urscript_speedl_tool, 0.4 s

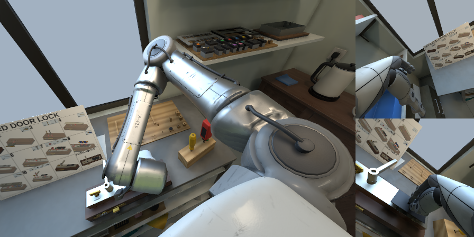R -134 548 236, -2 100 3, -43 -4 90, 0, tips 17 41 134, 25 58 136, 6 58 135, -12 47 60. L -618 199 -128, 0 100 0, 63 0 -78, 104, tips 9 10 133, 25 -112 135, 7 -113 135, -11 -113 131. Base. Head -39 46. Camera 664, 0 72 70, 100 0 0

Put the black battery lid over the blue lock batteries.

speedl(in_tool([-0.001, -0.001, 0.016, -0.01, 0.00, 0.00]), a=5) # right
rq_move(255) # right
set_thumb([-0.003, 0.000, 0.002]) # right
set_index([0.000, 0.000, 0.000]) # right
set_middle([0.000, 0.000, 0.000]) # right
set_ring([0.000, 0.000, 0.000]) # right
speedl(in_tool([0.000, 0.000, 0.000, 0.00, 0.00, 0.00]), a=5) # left
rq_move(0) # left
set_thumb([0.000, 0.000, 0.000]) # left
set_index([0.000, 0.000, 0.000]) # left
set_middle([0.000, 0.000, 0.000]) # left
set_ring([0.000, 0.000, 0.000]) # left
set_base([0.000, 0.000, 0.000])
set_head([0.00, 0.00])
